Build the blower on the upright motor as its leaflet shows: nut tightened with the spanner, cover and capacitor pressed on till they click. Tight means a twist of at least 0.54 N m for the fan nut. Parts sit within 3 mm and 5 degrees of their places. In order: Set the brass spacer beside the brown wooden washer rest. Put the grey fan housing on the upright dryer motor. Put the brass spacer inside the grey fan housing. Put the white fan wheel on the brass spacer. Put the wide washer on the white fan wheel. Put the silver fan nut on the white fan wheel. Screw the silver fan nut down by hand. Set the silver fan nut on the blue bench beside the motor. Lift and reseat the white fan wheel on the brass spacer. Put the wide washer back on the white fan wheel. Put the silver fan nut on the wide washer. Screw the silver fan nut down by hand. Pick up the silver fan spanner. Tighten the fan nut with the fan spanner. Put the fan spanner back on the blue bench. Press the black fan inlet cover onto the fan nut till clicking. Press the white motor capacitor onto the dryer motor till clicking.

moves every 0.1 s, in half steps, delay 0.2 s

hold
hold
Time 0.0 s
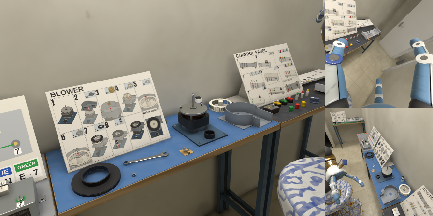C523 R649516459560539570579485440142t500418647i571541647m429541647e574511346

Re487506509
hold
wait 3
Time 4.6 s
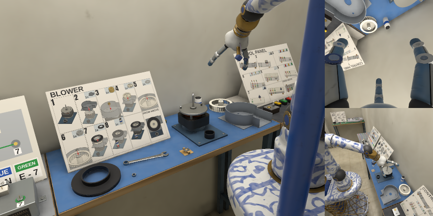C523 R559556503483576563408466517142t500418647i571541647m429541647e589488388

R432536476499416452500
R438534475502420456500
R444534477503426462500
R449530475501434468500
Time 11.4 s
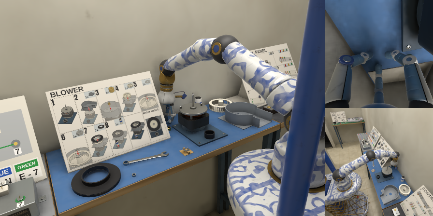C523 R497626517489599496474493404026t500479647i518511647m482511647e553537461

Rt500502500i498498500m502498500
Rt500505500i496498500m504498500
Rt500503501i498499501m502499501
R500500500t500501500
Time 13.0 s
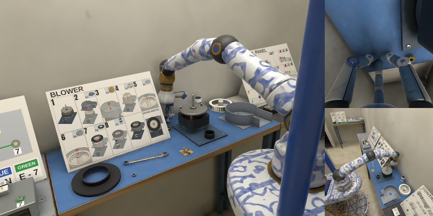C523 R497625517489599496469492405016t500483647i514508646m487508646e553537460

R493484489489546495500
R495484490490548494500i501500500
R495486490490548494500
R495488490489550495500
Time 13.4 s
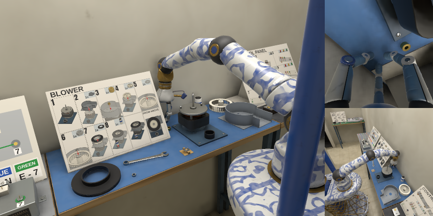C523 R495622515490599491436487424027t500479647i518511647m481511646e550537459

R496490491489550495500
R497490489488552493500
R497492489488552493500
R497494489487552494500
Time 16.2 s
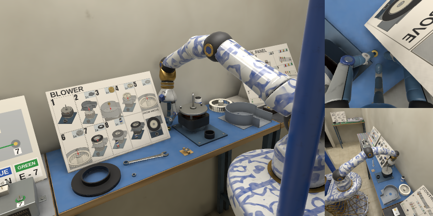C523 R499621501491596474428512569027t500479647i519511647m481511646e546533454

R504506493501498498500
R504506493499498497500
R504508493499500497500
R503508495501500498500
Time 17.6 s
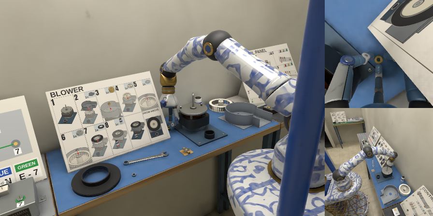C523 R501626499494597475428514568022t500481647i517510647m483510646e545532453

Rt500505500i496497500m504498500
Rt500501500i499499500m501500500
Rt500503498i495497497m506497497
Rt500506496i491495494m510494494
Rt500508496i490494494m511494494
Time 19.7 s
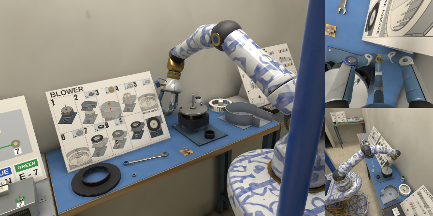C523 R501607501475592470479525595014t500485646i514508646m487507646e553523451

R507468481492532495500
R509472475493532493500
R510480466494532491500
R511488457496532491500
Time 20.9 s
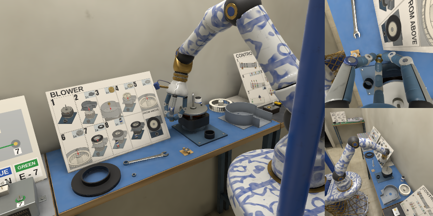C523 R506608475477595480514524596014t500485646i514508646m487507646e556504430

R505540470509466501500t500503499i496497498m505497498
R504536474508466503500t500496503i505503504m496503504
R502520485t500496502i505503503m496503503
R502506497502494501500t500500501i499500500m501500500
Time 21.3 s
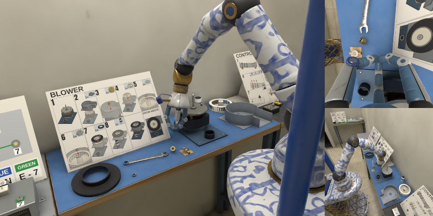C523 R507617469481596481489517598001t500490644i508504643m494503644e555504430

Rt500500501i500500501m498501501
Rt500502499i498499499m502499499
Rt500504498i495497498m505497497
Rt500501501i500500502m499500502
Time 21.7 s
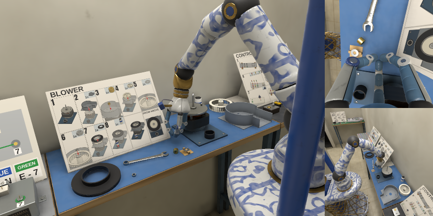C523 R507618468481596481486517598005t500489646i509505645m492505645e555504430

R499498490505502496500t500502501i500500502m501500502
R498498477511504493500t500502502i499500502m501500502
R496496465520508491500t500504500i496498500m504498500
R498496458524510489500t500505500i496498500
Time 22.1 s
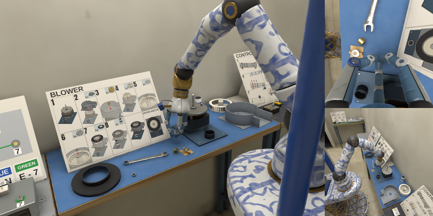C523 R507618466483597485488513598002t500491646i509505646m493504647e555503426

R497498453526512488500t500501499i499499499m501499499
R496500450528512485500t500505498i495497497m506496497
R495502447530512486500i494497497
R494504449532512487500
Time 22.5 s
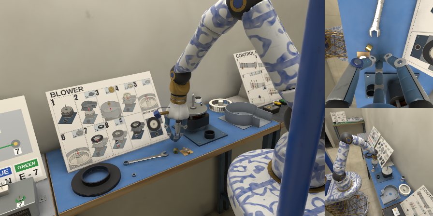C523 R507618457491599505497495600000t500492647i507504647m493504647e553498412

R495510452532514487500
R494516456531512489500
R498522470523508493500i495497497
R500528486515504495500
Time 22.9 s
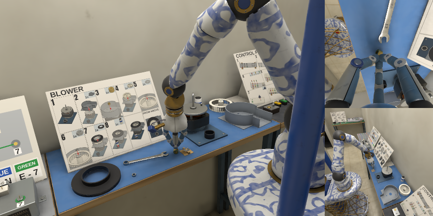C523 R506620446501595530505470595000t500493647i507504647m494504647e548499395

R501528498507502497500
R499522502
R502512501
hold
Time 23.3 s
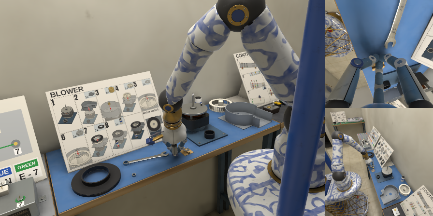C523 R506626446503594534506466594000t500493647i507504647m494504647e542503390

hold
R500498504
R497498508m505497497
R497496508
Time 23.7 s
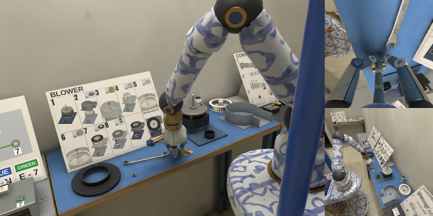C523 R506626446503594534506466594000t500493647i507504647m494504647e541503390

R500494507
R503492507
R502492508t500504498
R500494507
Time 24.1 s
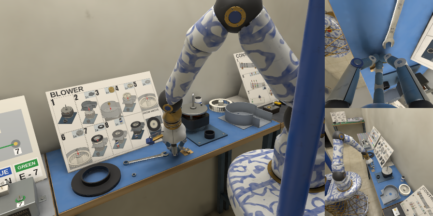C523 R506624448503594534506466594000t500493647i507504647m494504647e542503391

R502496508
R501496510
R501496510
R501496510
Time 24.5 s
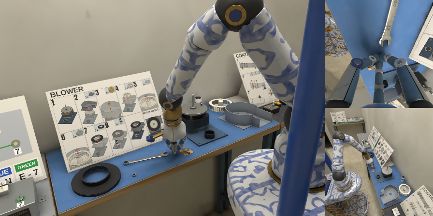C523 R506623450503594534506466594000t500493647i507504647m494504647e542502392

R501496510
R501494510
R502492508
R500488507497502501500
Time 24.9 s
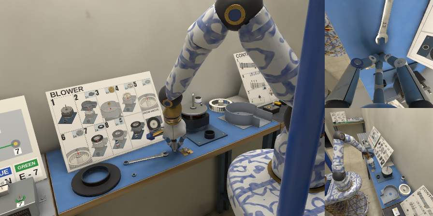C523 R506622452503594534506466594000t500493647i507504647m494504647e543502393

R500482504492502502500t500503498
R500474504487500501500
R501470503483500501500m505498497
R501472503483500501500
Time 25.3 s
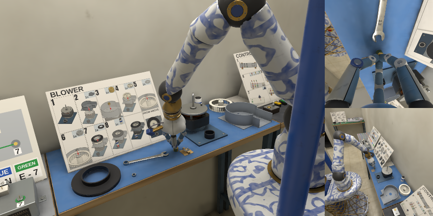C523 R506618453503596527507472596000t500492647i507504647m494504647e546500397

R501476503486500500500t500504498
R499486502492500502500
hold
hold
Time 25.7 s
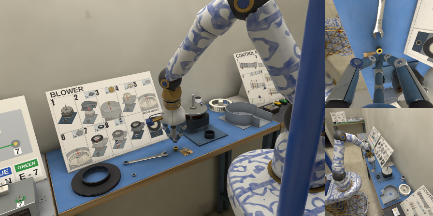C523 R506614453502598519507481598000t500493647i507504647m494504647e551498401

Rt500503499m504498498
Rt500487504i509505503m491506503
Rt500454507i538522506m461523506
Rt500418494i569540496m429541496
Rt500416479i570541486m427542485
Rt500443476i555532477m445531477
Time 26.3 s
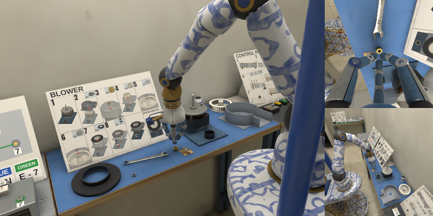C523 R506614453502598519507481598077t500450654i538522654m462523654e551498401

Rt500475484i530517481m471516481
Rt500490491i516509487m486508487
Rt500495495m494503494
Rm498501497
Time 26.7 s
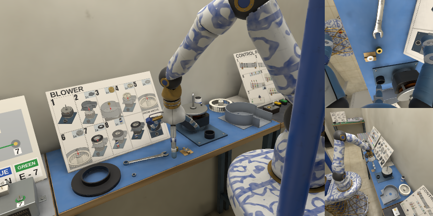C523 R506614453502598519507481598142t500395632i592553632m406555631e551498401

R503498499t500515511i497498502m501499500
R509488501t500512509i492495506m505497502
R519476503i489494508m508495504
R535470505499500502500t500506504i490494508
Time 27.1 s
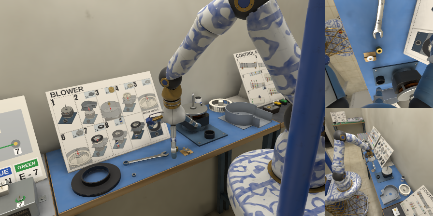C523 R506614453502598519507481598142t500398634i592553631m409553634e552497401

R547468511500500504500i497498502m504498501
R564468519503500507500i496498503m504498503
R578466526506500509500t500501500i495497503m506496504
R590466533509500508500t500501500i498499502m501499501
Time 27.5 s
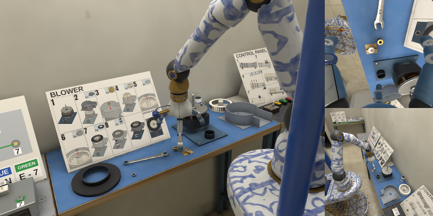C523 R515607455499598519507481598142t500406640i583547638m417548637e564492401

R598468540509500508500t500501501i498499501m502499501
R600470548508502505500t500505503i495497503m505497503
R601470557508502503500t500499500i499499501m501500501
R600474563504502498500i502501499m499501500
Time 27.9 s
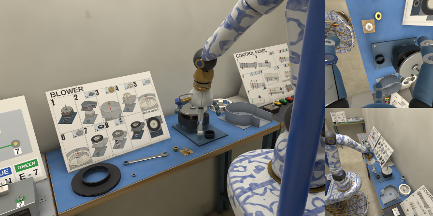C523 R537599464491596526509475596142t500409641i579545641m421546640e585488400

R597478571499504494500
R593480577495504492500m498501499
R590484582491502492500
R587488588486502491500
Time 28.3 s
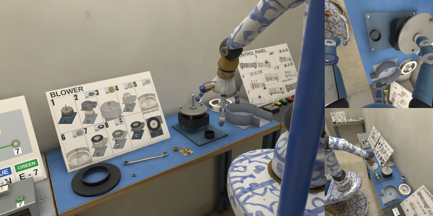C523 R556594477493596526510474596142t500407640i580546640m420546641e589488401

R583494593482504491500
R577502596481504493500
R569510593480502494500e436556620
R558518581481500497500e461562615
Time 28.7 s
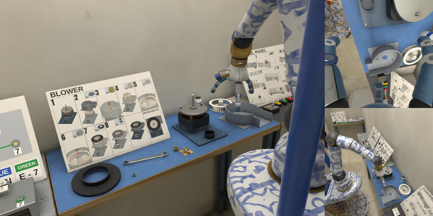C523 R577593498499599512511488599142t500407640i581546640m420547640e571493418

R545528571487500499500
R533536554491500499500
R521542534496500500500
R510538518
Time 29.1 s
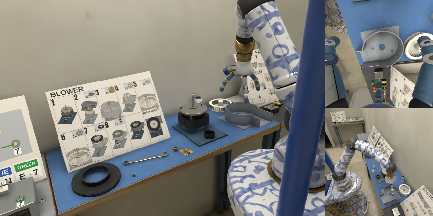C523 R587599514501600499511501599142t500407640i581546640m420547640e566506441

R503530507
R500518500
hold
R500498500500502500500
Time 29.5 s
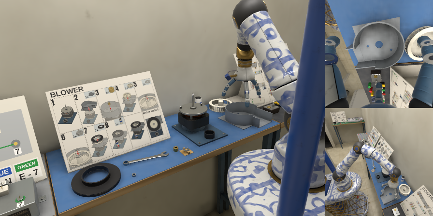C523 R588605516501600499511501599142t500407640i581546640m420547640e566510445

hold
R500500500500500500500
R500502500
R500512500
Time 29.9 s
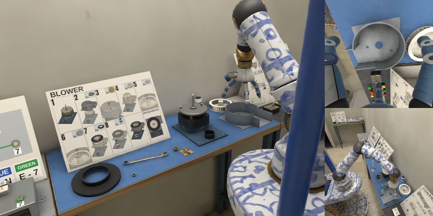C523 R588605516501600499512501599142t500407640i581546640m420547640e566510445

R498524499
R498534499
R499538497502498501500
R499536497
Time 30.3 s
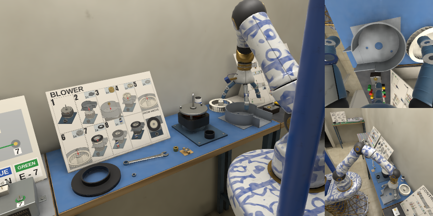C523 R588609516500600499512501599142t500407640i581546640m420547640e566512447

R500532500
R502528501
R500520500
R500510500
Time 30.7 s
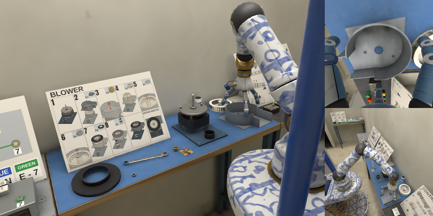C523 R588618516500600499511501599142t500407640i581546640m420547640e566514449

R500502500
hold
Rt500504503i497499502m503498502
Rt500510506i492496505m508495506
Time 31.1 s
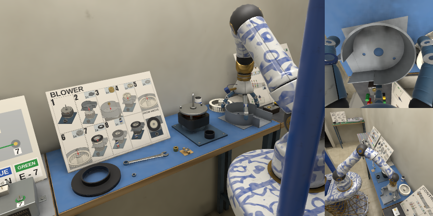C523 R588619516500600500511500599142t500407640i581546640m420547640e566514450

Rt500513506i489494506m511493506
Rt500512504i490494505m511494505
Rt500502500i501500500m502499501
Rt500501500i496498502m507496503
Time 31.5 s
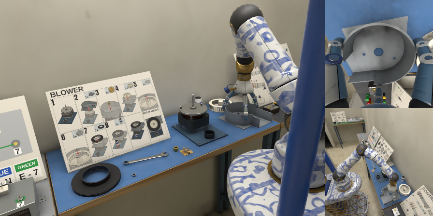C523 R588619516500600500511500599142t500416645i573542645m427543644e566514450

Rt500506503i488493505m514491506
Rt500511504i482490506m519488507
Ri484491505
hold
Ri486492505
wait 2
R498486499
R498468499500498500500
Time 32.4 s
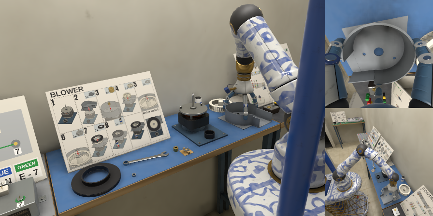C523 R588619516500600500511500599142t500416645i571541645m428542645e566514450

R498450499500490500500
R497438498500482500500t500511504m516489506e502478478
R490426496500476500500
R482418495500468500500
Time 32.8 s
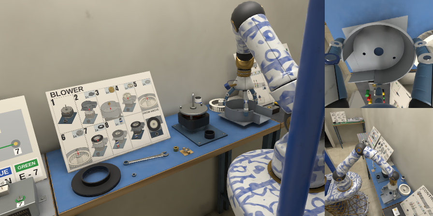C523 R587611516500600500506500600142t500416645i572541645m428542645e566510446

R471412494500458500500
R460410489500450500500
R446412485498446499500
R438418482497444501500
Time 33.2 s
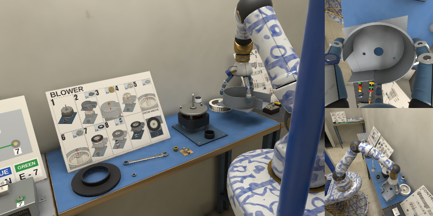C523 R582593514500600500478500598142t500415645i572541645m428541645e569503437

R427430480499440502500
R421438479500440500500t500513504i486492505m515490506
R413446476500440500500
R409458476499442502500
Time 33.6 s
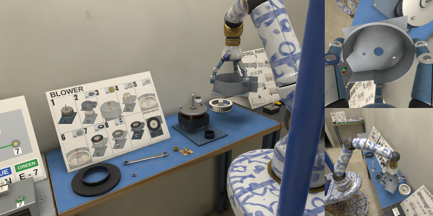C523 R568576510500600500439500579142t500415645i572541645m428541645e569498429

R407468475499446502500e481498486
R406478474499450502500
R407490475500456500500
R419502478500464500500
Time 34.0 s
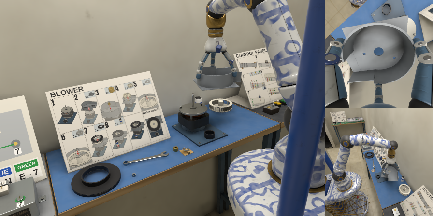C523 R548567504500600500411500546142t500416645i571541645m427542645e566497425

R433516482499472502500
R451524488499480502500m515489506
R472528492500488500500
R488526497500494500500
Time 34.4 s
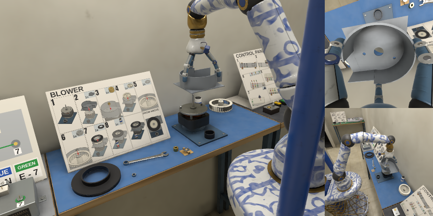C523 R532569500500600500402500522142t500416645i571541645m427542645e562499425

R497514498
R500504500
hold
hold
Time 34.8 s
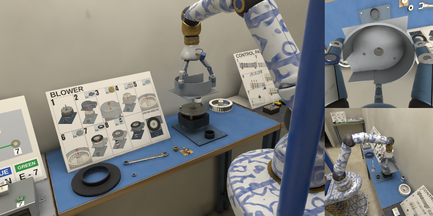C523 R529574499500600500402500518142t500416645i571541645m427541645e561499425

R502508501502498501500
R502520501503498499500
R500528500i487491505m515489505
R500534500
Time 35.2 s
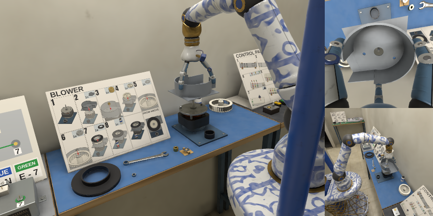C523 R529577499500600501401500517142t500416645i571541645m427541645e561499425

R500536500
R500536500
R500532500
R501526498
